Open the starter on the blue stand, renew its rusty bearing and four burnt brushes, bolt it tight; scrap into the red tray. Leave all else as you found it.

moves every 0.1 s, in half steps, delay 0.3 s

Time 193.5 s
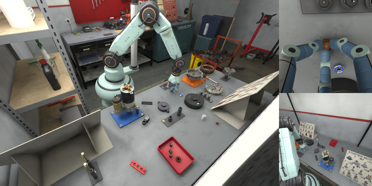C541 R565660443500600500600500504008t500488647i513508648m492504647e513528447

R500490500
R500484500
R500478500
R502472500
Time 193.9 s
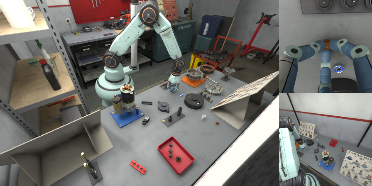C541 R565660443500600500600500504006t500490647i512509647m492505646e513528447

R500470500
R500480500
hold
Ri493492496
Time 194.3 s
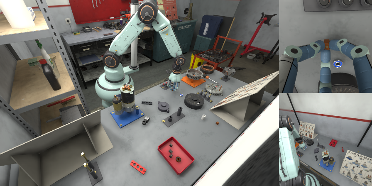C541 R565655443500600500600500504006t500490647i512508647m492505646e510525447

hold
R500496500500498500500
R500478500500486500500
R498458500500474502500m504498498
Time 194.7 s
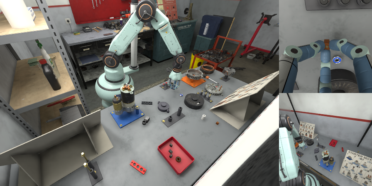C541 R565653443500600500600500504006t500490647i512508648m492505646e509524447

R491438494500468502500
R482424488500468500500
R464420477500468500500
R448426467500468500500i491491494m505497497
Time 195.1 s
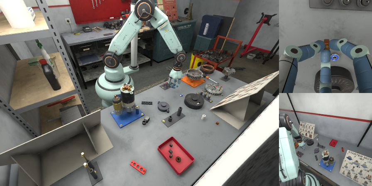C541 R565648443500600500599500514006t500490647i512508648m492505646e506522448

R440434459500468500500t500507497m506496497
R434442456500468502500t500508496i490490493
R431446453500468502500i490490494
R429448453500468502500
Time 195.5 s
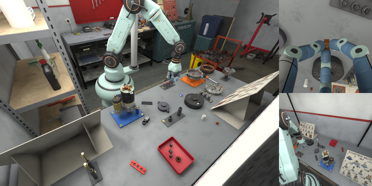C541 R558631439500600500593500538006t500490647i512508648m492505646e491513448

R427448452500468502500
R427450452500468502500
R429450453500468502500
R429450453500468502500
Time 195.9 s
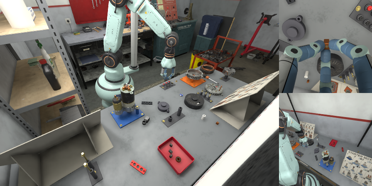C541 R543619429501600500581499559006t500490647i512508647m492505646e474507448

R427448450500468502500
R427448450498468501500
R427450452498468501500
R427450452500468502500
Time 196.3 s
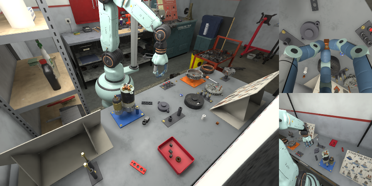C541 R527608419501600501564499577006t500490647i512508647m492505646e458504452

R427458450500468502500
R424468448500468502500
R420482445500468502500
R420496445498468501500
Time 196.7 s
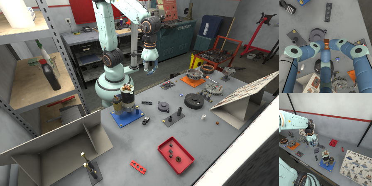C541 R510596408501600500543499590006t500490647i512508647m492505646e448503460

R431512453498468501500
R445524463500468502500
R470532479499468504500
R490534491498470501500
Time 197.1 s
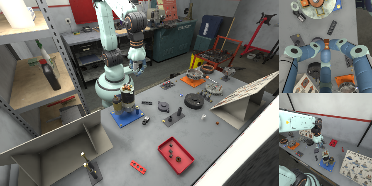C541 R493592397501600501519499598006t500490647i512508647m492505646e447503466

R499522498498482501500
R500508500t501508496m505497497
hold
hold
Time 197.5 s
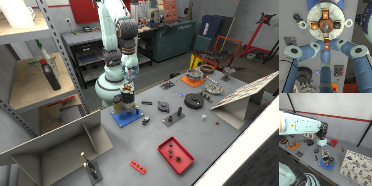C541 R486598392500600500495500600006t500490647i512508647m492505646e450503464

R500508500500504500500
R500516500500508498500
R500516500
R500516500500502500500
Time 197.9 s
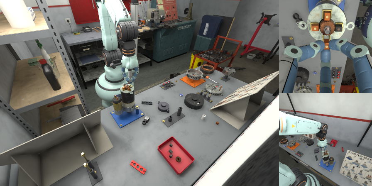C541 R486599392500600500493500600006t500490647i512508647m492505646e450503464

R500516500
R500514500
R500514500
R500512500
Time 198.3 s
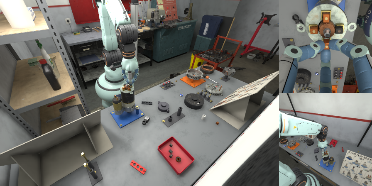C541 R486603392500600500496500600006t500490647i512508647m492505646e451503463

R500508500
hold
hold
R500500500t501506497i492492495m503498498
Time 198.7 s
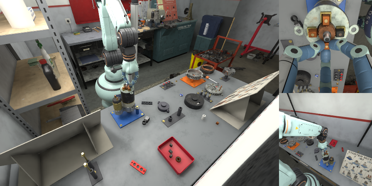C541 R486606392500600500496500600006t500490647i512508647m492505646e452503461

R500498500t500502499i497497498m501499499
Rt500499500i501501500m499501500
R500496500t500497500i503502500m497502500
R500486500t500495500i504502500m496503500
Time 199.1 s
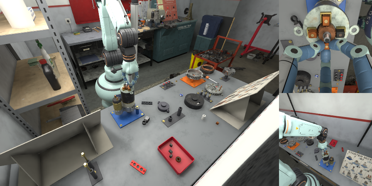C541 R486606392500600500496500600006t500490647i512508647m492505646e452503461

R500476500t500492499i506502499m493504500
R498468501t500494499i503500499
R492464500500504500500i500499499m496502500
R478474505500528500500t500499500
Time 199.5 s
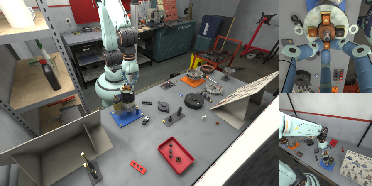C541 R486604392500600500496500600012t500487647i514510648m490506646e451503462

R465488508500552500500t500501500
R463506508500562500500
R468520507502560500500
R481530504502538500500
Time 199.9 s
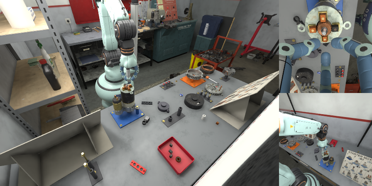C541 R483598393500600500505500600021t500481646i517510647m485509646e449503466

R496534501500514502500
R500530500
R500520500
R500510500
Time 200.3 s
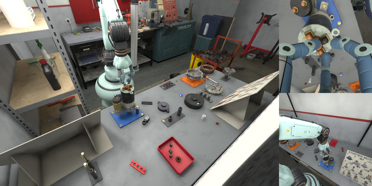C541 R477601394501600500544499590020t500482646i516509646m484509646e450503469

hold
hold
hold
Rt500504500i496498500m504497500
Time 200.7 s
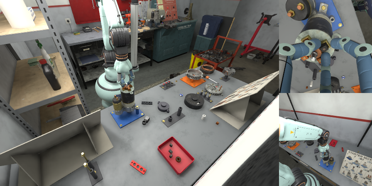C541 R477606394500600500545500589020t500482646i516509646m484509646e450503467

hold
Rt500504500i496498500
Rt500505500i496497500m504497500
Rt500505500i496497500m505497500
Rt500506500i496497500m505497500
Rt500501499i495498500m500499499
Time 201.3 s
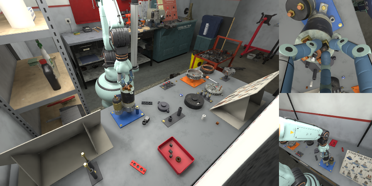C541 R477606394500600500545500589014t500485647i513507647m487508647e450503467

Rt500503498i498499499m503497498
Rt500506497i494497497m508494496
Rt500510495i491495494m512492493
R500498500m512492493
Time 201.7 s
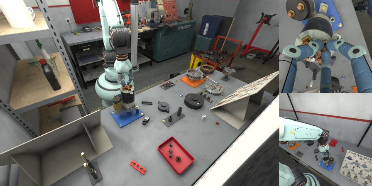C541 R477606394500600500545500589009t500487648i509505647m489508648e450503467

R500494500
R500490500t500509496
R500486500
R500482500
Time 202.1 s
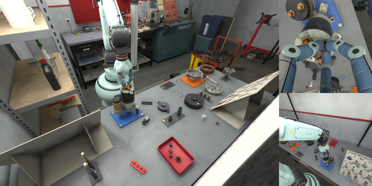C541 R477606394500600500545500589006t500489647i508504646m490507647e450503467

R500478500
R500482500
hold
hold
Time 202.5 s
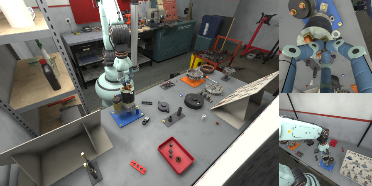C541 R477602394500600500545500589006t500489647i508504646m490507647e450503468

hold
R505480497
R511462488
R530462468
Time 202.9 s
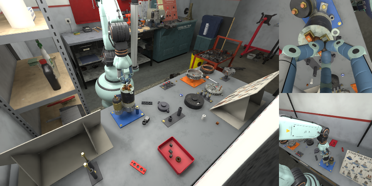C541 R477600394500600500545500589006t500489647i508504646m490507647e449503469

R549474446
R565486431m510491494
R568496427500500498500
R570500428
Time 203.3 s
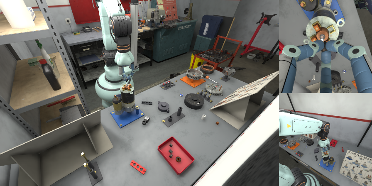C541 R481593389500600500545500589006t500489647i508504646m490507647e450503467

R570504428
R566522429
R562540434
R560552438
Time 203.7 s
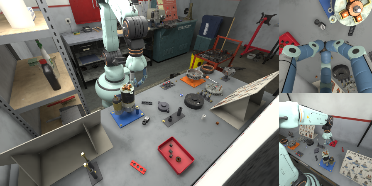C541 R496592373500600501545500589006t500489647i508504646m490507647e458504449

R559556440
R560558438
R558558437
R558560437
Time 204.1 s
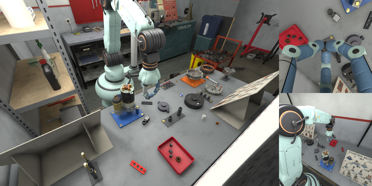C541 R510601359500600501545499589006t500489647i508504646m490507647e468509432

R557558439
R558558437
R558558437
R557562439
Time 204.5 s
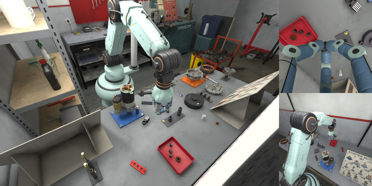C541 R523614345500600501545499589006t500489647i508504646m490507647e479519416

R556564443
R554570445
R546578451
R531588464
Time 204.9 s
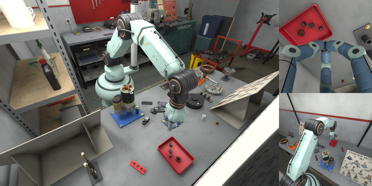C541 R535627332500600501545499589006t500489647i508504646m490507647e489534402

R519594478
R509584490
R502568499
R500546500
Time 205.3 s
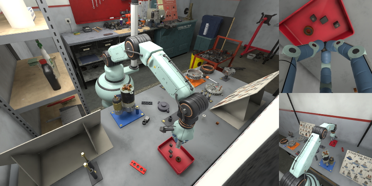C541 R544645322500600501545499589006t500489647i508504646m490507647e498553392

R500530500
R498514500
R498504501
hold
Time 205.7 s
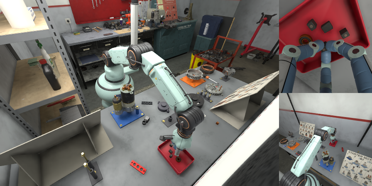C541 R545658322500600500545500589006t500489647i508504646m490507647e500562389

R500500500
Rt499506497i494497497m508493495
Rt500502499i498499499m503498498
R500498500t500499500i501501500m499501500
R500496500t500497500i503502500m497502500
